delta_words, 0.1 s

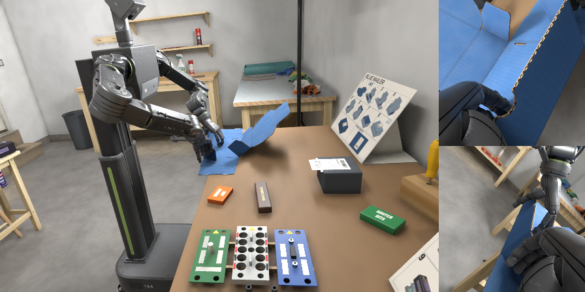R -120 459 1034, 2 99 10, 18 -10 98, 43, tips 13 12 105, 17 67 106, 3 67 106, -10 67 102, -23 69 92. L -84 481 1233, -8 100 5, -85 -10 52, 74, tips 13 3 105, 17 -81 106, 3 -85 104, -10 -77 102, -24 -78 90. Base. Camera 1360, -4 38 93, 100 10 0

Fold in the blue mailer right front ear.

R right 30 up 6 away 22 tipnear 6 ccw 2 tipleft 1 close 1t500500500i501500499m500500500r500501500l499501500 L left 2 down 10 away 1 tipaway 1 tipleft 2 close 2t500499500i501500500m500504502r500499500 B500500500
